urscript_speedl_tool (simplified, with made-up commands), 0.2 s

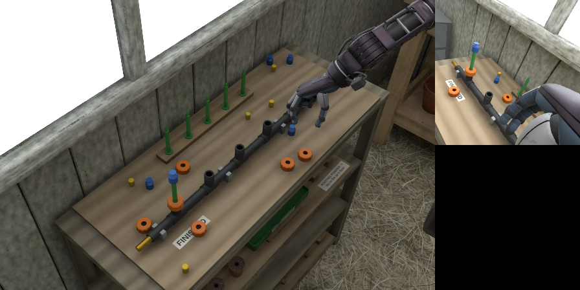R 208 823 825, -8 94 -32, -97 0 25, 39, tips 13 13 105, 20 64 105, 5 65 105, -8 34 56, -18 32 50. Base. Camera 1960, 0 74 67, 100 -1 0

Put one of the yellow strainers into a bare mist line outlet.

speedl(in_tool([-0.016, 0.015, 0.028, 0.23, 0.45, -0.50]), a=5)
rq_move(204)
set_thumb([0.003, 0.053, -0.010])
set_index([-0.002, -0.027, -0.008])
set_middle([0.000, -0.021, -0.008])
set_ring([0.000, -0.001, -0.007])
set_little([-0.003, 0.003, -0.007])
set_base([0.000, 0.000, 0.00])
